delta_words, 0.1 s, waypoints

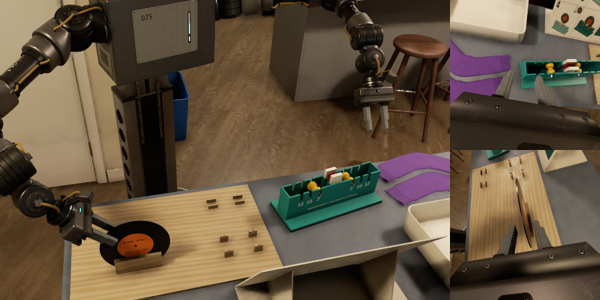R -251 805 705, 67 72 17, 25 -1 -97, 34. L 500 743 1114, 11 74 -66, -99 0 -16, 43. Base. Camera 956, 2 61 79, 100 -3 0

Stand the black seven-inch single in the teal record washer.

R left 1 up 1 tipaway 0 close 34 L right 0 tipaway 0 B500500500
